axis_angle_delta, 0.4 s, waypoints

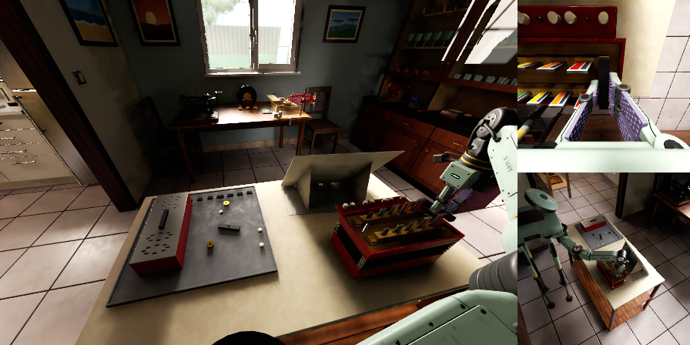R 525 -585 195, 0 0 -100, 6 -100 0, 15. Base. Camera 243 -11 572, 81 -11 -58, -13 -99 0

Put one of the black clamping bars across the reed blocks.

position: 0.0 -0.1 -0.9; rotation: -0.46 0.12 -0.88 0.5; gripper: 0.8
base: 0.0 0.0 0.0
